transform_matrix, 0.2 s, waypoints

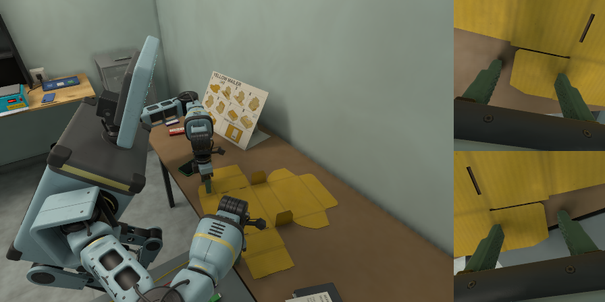R 470 -252 21, -1 9 -100, 15 -98 -9, 70. L 422 68 21, 2 -9 -100, 15 -98 9, 70. Base. Camera 386 -755 783, 12 80 -59, 98 -17 -3
right matrix: 0.988 0.153 -0.008 0.470 0.153 -0.984 0.092 -0.252 0.006 -0.092 -0.996 0.021; gripper: 0.070
left matrix: 0.989 0.147 0.017 0.422 0.148 -0.985 -0.088 0.068 0.003 0.090 -0.996 0.021; gripper: 0.070
base: 0.000 0.000 0.000

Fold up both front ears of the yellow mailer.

right matrix: 0.988 0.152 -0.009 0.470 0.153 -0.984 0.092 -0.252 0.005 -0.092 -0.996 0.013
left matrix: 0.989 0.147 0.016 0.422 0.148 -0.985 -0.090 0.068 0.002 0.091 -0.996 0.012
